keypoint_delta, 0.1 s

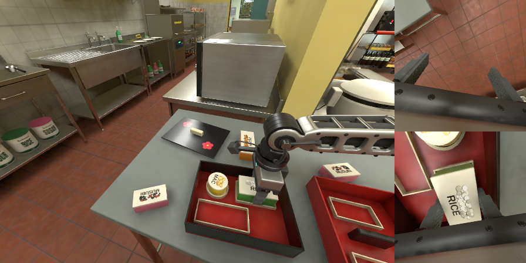R 169 392 230, 0 100 -1, 20 1 98, 58. L -450 180 190, 0 100 0, -85 0 -52, 110. Base. Camera 430, 0 62 78, 100 0 0

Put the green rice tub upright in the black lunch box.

R500505500501500505499500495 L500500500 B500500500
